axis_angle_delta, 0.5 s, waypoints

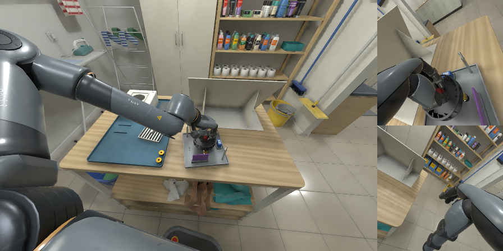R 380 -419 372, 1 0 -100, 100 0 1, 96, tips 17 -13 122, 29 106 123, 6 107 125, -18 107 121. L 481 33 84, 0 -1 -100, -67 74 0, 12, tips 19 -32 123, 24 -57 122, 6 -64 124, -14 -43 57. Base. Head 15 45. Camera 128 20 512, 68 18 -71, 25 -97 0

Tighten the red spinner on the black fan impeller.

right position: 0.1 0.0 0.0; thumb: 0.0 0.0 0.0; index: 0.0 0.0 0.0; middle: 0.0 0.0 0.0; ring: 0.0 0.0 0.0
left position: 0.1 -0.1 -0.1; rotation: 0.69 -0.33 -0.64 0.1; gripper: 0.1; thumb: -0.2 -0.2 0.0; index: 0.0 0.0 0.0; middle: 0.0 0.2 -0.1; ring: 0.0 0.1 0.1
base: 0.0 0.0 0.0
